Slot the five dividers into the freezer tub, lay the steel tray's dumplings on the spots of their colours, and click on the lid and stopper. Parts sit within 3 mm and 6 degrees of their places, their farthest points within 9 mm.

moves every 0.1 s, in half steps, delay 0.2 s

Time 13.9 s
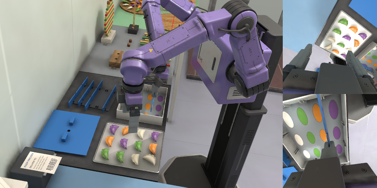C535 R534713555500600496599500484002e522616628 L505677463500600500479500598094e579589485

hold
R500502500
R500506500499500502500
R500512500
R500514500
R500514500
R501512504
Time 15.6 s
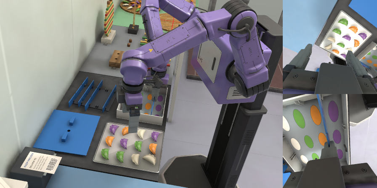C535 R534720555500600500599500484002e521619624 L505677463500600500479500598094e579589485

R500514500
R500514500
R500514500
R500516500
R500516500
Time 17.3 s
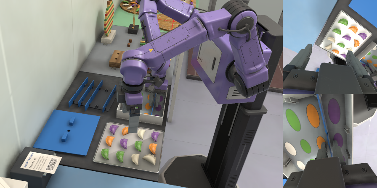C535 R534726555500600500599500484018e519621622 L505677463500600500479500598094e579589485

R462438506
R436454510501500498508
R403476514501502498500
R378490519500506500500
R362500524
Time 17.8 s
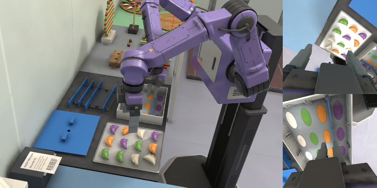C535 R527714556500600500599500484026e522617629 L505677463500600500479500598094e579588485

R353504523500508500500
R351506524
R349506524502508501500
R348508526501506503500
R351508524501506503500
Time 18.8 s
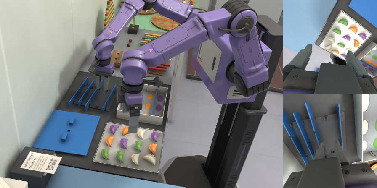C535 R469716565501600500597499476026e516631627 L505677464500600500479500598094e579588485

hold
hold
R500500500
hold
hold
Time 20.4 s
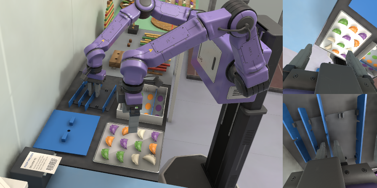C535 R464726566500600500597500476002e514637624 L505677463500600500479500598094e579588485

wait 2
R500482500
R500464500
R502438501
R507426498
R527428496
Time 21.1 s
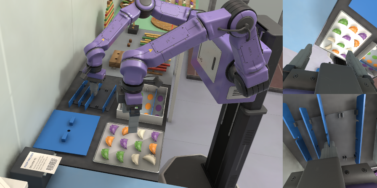C535 R464723566500600500597500476002e515634625 L505677463500600500479500598094e579588485

R553442492500498500500e518448521
R589466487
R616484481498496499500
R633498479498494499500
R645504476496492501500
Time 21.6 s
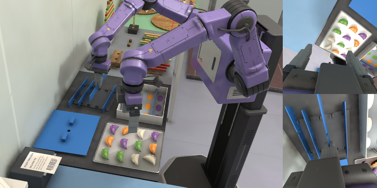C535 R474711564499600500597500476002e519624630 L505677463500600500479500598094e579588485

R649508476496492499500
R651510476496494499500
R644510478496494499500
R631510480496494499500
R602506483
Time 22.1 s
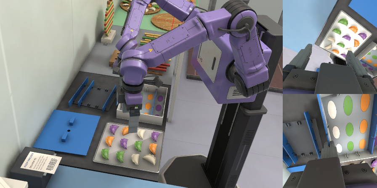C535 R503712560499600497598501481002e522619634 L505677464500600500479500598094e579588485

R574506487498496499500
R542504493
R520502496
hold
hold
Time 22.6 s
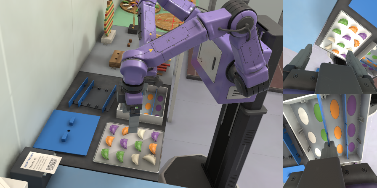C535 R521713557499600496599501484002e522618633 L505677463500600500479500598094e579588485

hold
R500502500
R500506500
R500510500
R502512501
R501514503
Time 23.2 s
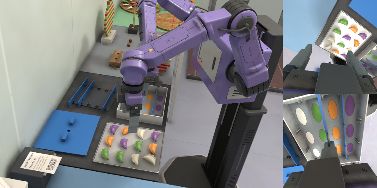C535 R522714557499600495599500484002e522618632 L505677463500600500479500598094e579588485

R501514504
R500512506
R501510504504498499500
R501508503507500498500
R502510501509500499500
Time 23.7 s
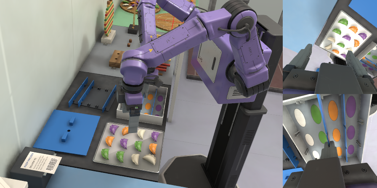C535 R522717557499600496599500484002e521619632 L505677463500600500479500598094e579588485

R500512500
R500514500
R498514499
R500514500
R501514498
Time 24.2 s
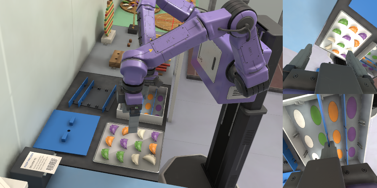C535 R522719557500600500599500484002e520620629 L505677463500600500479500598094e579588485

R501514498e499502489
R501514498
R500514500
R500514500
R500514500
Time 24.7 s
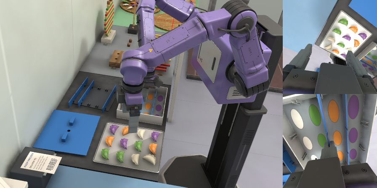C535 R522722557500600500599500484002e520621627 L505677463500600500479500598094e579589485

R500516500
R500516500
R500514500
R500512500500500500516
hold
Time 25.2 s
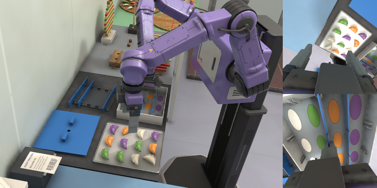C535 R522726557500600500599500484002e519623626 L505677463500600500479500598094e579589485

hold
hold
hold
hold
hold
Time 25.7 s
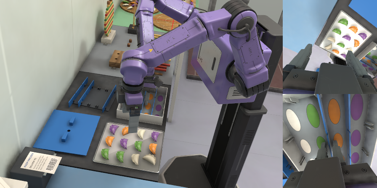C535 R522727557500600500599500484018e519623626 L505677463500600500479500598094e579589485

R500480500
R499458502
R491436501
R479428506
R453438510
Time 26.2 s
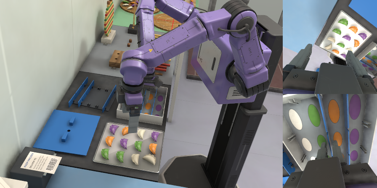C535 R521721557500600499599500484018e520620628 L505677463500600500479500598094e579589485

R424456513501502498508
R391480519
R366494523500504500500
R350502526502506501500
R343506528502508501500
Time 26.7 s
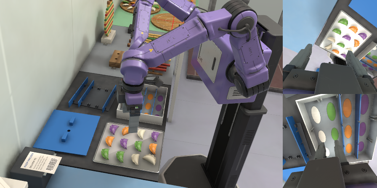C535 R505713560500600500599499483026e521619633 L505677463500600500479500598094e579589485

R341506530
R338508531499506502500
R338506531499506502500
R341508530499508502500
R353512525
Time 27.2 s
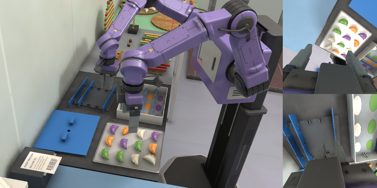C535 R472714566501600500598499479026e517628629 L505677463500600500479500598094e579588485

R371518521
R406528515
R440534510
R471528505
R487516502
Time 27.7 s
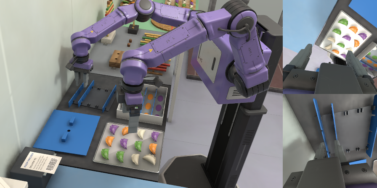C535 R448718570501600500597499476026e514641617 L505677463500600500479500598094e579588485

hold
hold
hold
R501514498500500500496
R500526500
R500536500
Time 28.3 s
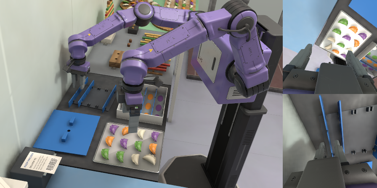C535 R446720571500600500597500476026e513643615 L505677463500600500479500598094e579589485

R500534500
R501526498
hold
R500504500
R500500500499500502478
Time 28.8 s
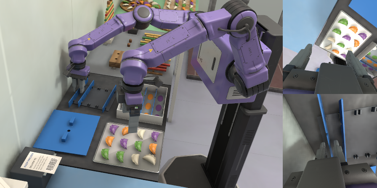C535 R446726571501600500597499476022e513647614 L505677463500600500479500598094e579589485

hold
hold
hold
hold
hold
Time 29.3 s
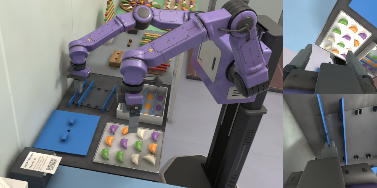C535 R446727571500600500597500476002e513646615 L505677463500600500479500598094e579589485

R502480501
R502458501
R504432501
R511420499
R534428494
R565446488e514428540
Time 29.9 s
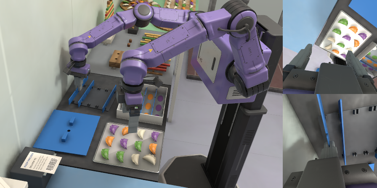C535 R446720571499600500597501476002e514641617 L505677463500600500479500598094e579589485

R601470481500498500500e519428557
R630488476498496499500e522434562
R650500474498494499500
R659506470496494499500
R662510469496492499500
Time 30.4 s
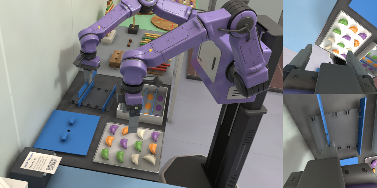C535 R463711567499600499597501477002e517627628 L505677463500600500479500598094e579588485

R662512469497492497500
R655512469497492497500
R644510472
R617506478498496499500
R585506486498496499500
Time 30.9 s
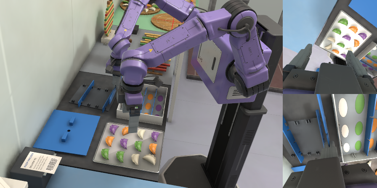C535 R496713561499600497598501483002e521621634 L505677463500600500479500598094e579588485

R547504492
R520502496
hold
R503500499
hold
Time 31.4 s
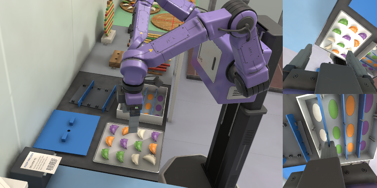C535 R509714558499600496599500484002e522619634 L505677463500600500479500598094e579588485

hold
R500502500
R499506502
R501510503
R501512503
R501514503
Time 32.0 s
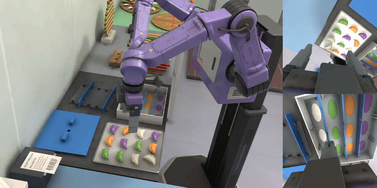C535 R510714558499600496599500485002e521620634 L505677463500600500479500598094e579588485

R501512504
R500512506
R501510504504500499500
R501510503506500500500
R502510501507500498500
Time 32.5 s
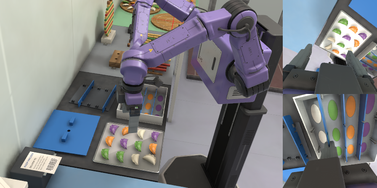C535 R510717559499600496599500485002e521621634 L505677463500600500479500598094e579588485

R500512500
R500514500503502499500
R498514499
R501514498502500501500
R501514498
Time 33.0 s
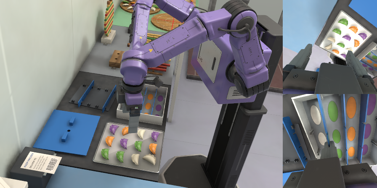C535 R510719559500600500599500484002e520622631 L505677463500600500479500598094e579588485

R501514498
R502516501
R502516501
R502514501
R500514500
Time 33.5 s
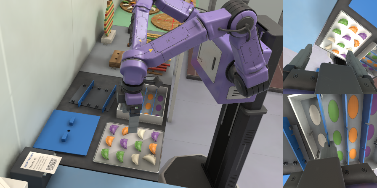C535 R510722559500600500599500484002e519623629 L505677463500600500479500598094e579588485

R500514500
R500514500
R500514500
R500512500500500500516
R500508500
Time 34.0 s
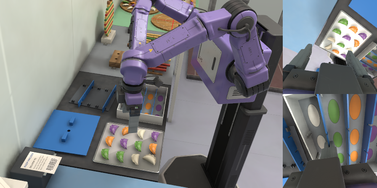C535 R510725559500600500599500484002e518625628 L505677463500600500479500598094e579588485

hold
hold
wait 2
R500480500
R499458502
R491436503e519464519
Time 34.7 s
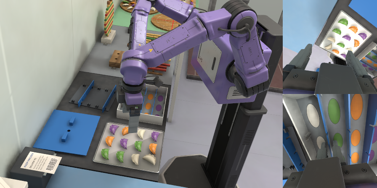C535 R510727559500600500599500484018e518625628 L505677463500600500479500598094e579588485

R479428508500502500500e520462521
R446440518500506500500
R411464527500512500508
R384496538500514500500
R382518539500512500500
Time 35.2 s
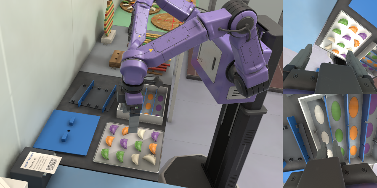C535 R505715561500600500598500483019e521619633 L505677463500600500479500598094e579588485

R405532532500508500500
R438538522
R472530510
hold
hold
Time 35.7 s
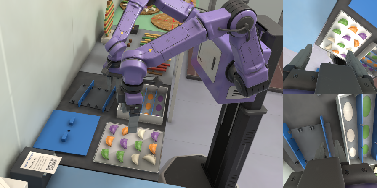C535 R485719567500600500597500476026e519626633 L505677464500600500479500598094e579588485

hold
hold
R500512500500500500496
R500526500
R499536502
R499536502
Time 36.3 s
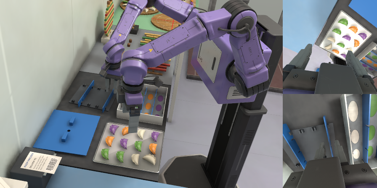C535 R484721567500600500597500476022e518627633 L505677463500600500479500598094e579588485

R500526500
hold
hold
R500500500500500500478
hold
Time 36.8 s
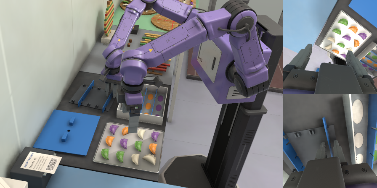C535 R484727567500600500597500476022e517629632 L505677464500600500479500598094e579588485

hold
hold
hold
hold
R500480500
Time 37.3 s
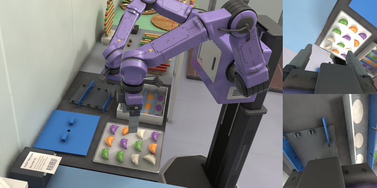C535 R484727567500600500597500476002e517629632 L505677463500600500479500598094e579588485

R500460500
R503434499
R508422496500498500500
R523430487500484500500
R540448475500462500500
R556472464498430499500
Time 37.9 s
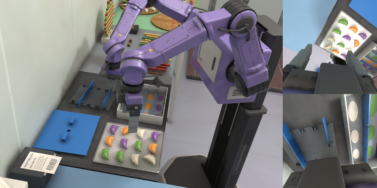C535 R485716567500600500597500476002e520623634 L505677463500600500479500598094e579588485

R566488459498404499500
R571500456496386499500
R573506457496378499500
R573510457497376497500e496500473
R573510457497376497500e497496470
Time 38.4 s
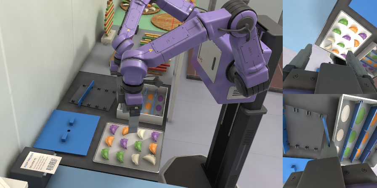C535 R497712559500600499594500534002e520621632 L505677463500600500479500598094e579588485

R570510460497382497500
R563508462497392497500
R552506471499414497500
R537506478501438498500
R521502488501464498500
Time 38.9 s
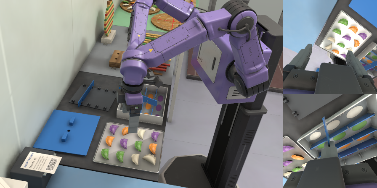C535 R511714551504600498537500593002e520621626 L505677463500600500479500598094e579588485

R510502495
hold
hold
hold
R499502502
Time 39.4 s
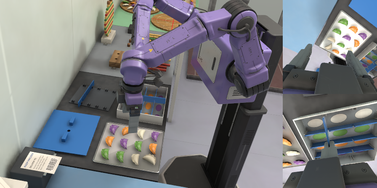C535 R515714549505600499516500599002e519621624 L505677464500600500479500598094e579588485

R499506502
R497510501
R498512499
R498514499
R496512501
R493512502499500502500
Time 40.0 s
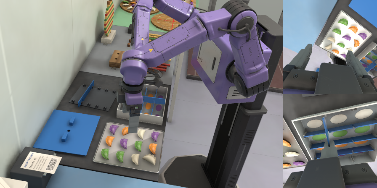C535 R515716549505600499516500599002e519622623 L505677464500600500479500598094e579588485

R496508501501500504500
R498508499499500508500
R500508500501500509500
R502512501
R502514501
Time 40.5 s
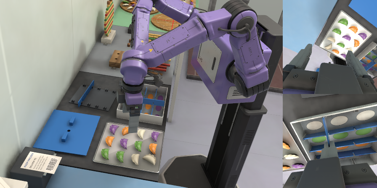C535 R514718549502600499516500599002e519623623 L505677464500600500479500598094e579588485

R502516501
R502514501
R502514501
R500514500
R500514500
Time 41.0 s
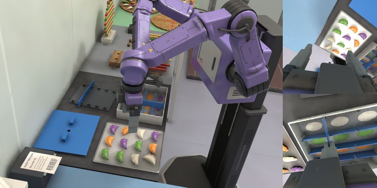C535 R514721549500600500516500599002e518624621 L505677463500600500479500598094e579588485

R500514500
R500514500
R500516500
R500516500
R500516500
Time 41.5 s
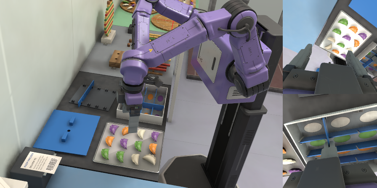C535 R514724549500600500516500599002e518625621 L505677463500600500479500598094e579588485

R500514500499500502516
R500510500
hold
hold
hold
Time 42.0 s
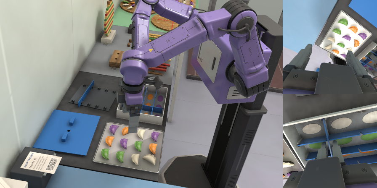C535 R514727549500600500516500599018e517627620 L505677463500600500479500598094e579588485

hold
R500482500
R499462502
R492438504
R482428509500502500500
R461438517500512500500
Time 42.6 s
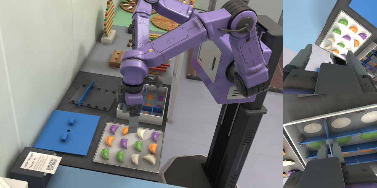C535 R514722549500600500516500599018e518624621 L505677463500600500479500598094e579588485

R438456528500530500508
R414478537501562498500
R399492545501592498500
R389500550501612498500
R386504551500622500500e497512516
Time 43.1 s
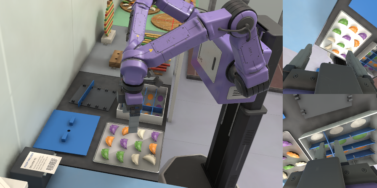C535 R501713555500600500544500590026e520622628 L505677463500600500479500598094e579588485

R384506552501624503500
R384506550501626503500
R384506550499626502500
R386506551500620500500
R389510550500594500500
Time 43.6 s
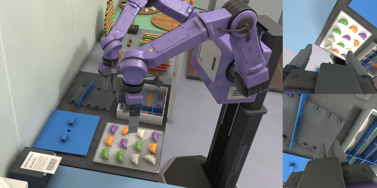C535 R477714565500600500598500522026e518626630 L505677463500600500479500598094e579588485

R399518545500564500500
R424528534499534502500
R448534523
R475526511
hold
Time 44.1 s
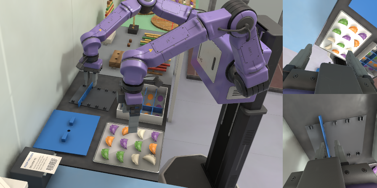C535 R458718574501600500597499475026e515633627 L505677463500600500479500598094e579588485

R498504499
hold
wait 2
R500512500500498500496
R502526501
R502536501
